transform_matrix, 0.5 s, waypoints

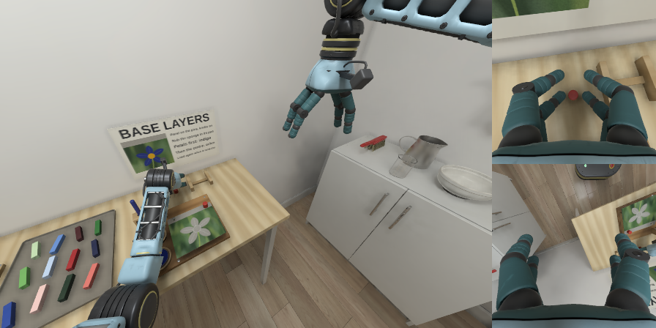R 465 -232 387, 0 0 -100, 0 100 0, 112, tips 19 -66 131, 19 66 131, -19 66 131, -19 -66 131. L 702 216 52, 70 14 -70, 21 -98 1, 26, tips 19 21 131, 19 -21 131, -19 -21 131, -19 21 131. Base. Camera 140 -14 547, 79 -12 -60, -16 -99 0
right matrix: -1.000 0.000 -0.001 0.465 0.000 1.000 0.000 -0.232 0.001 0.000 -1.000 0.387; gripper: 0.112; thumb: 0.019 -0.066 0.131; index: 0.019 0.066 0.131; middle: -0.019 0.066 0.131; ring: -0.019 -0.066 0.131
left matrix: 0.689 0.206 0.695 0.702 0.150 -0.978 0.142 0.216 0.709 0.007 -0.705 0.052; gripper: 0.026; thumb: 0.019 0.021 0.131; index: 0.019 -0.021 0.131; middle: -0.019 -0.021 0.131; ring: -0.019 0.021 0.131
base: 0.000 0.000 0.000

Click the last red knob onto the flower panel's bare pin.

right matrix: -1.000 0.000 -0.002 0.465 0.000 1.000 0.000 -0.232 0.002 0.000 -1.000 0.387
left matrix: 0.694 0.215 0.687 0.705 0.155 -0.977 0.149 0.218 0.703 0.003 -0.711 0.028; gripper: 0.027; thumb: 0.019 0.022 0.131; index: 0.019 -0.022 0.131; middle: -0.019 -0.022 0.131; ring: -0.019 0.022 0.131
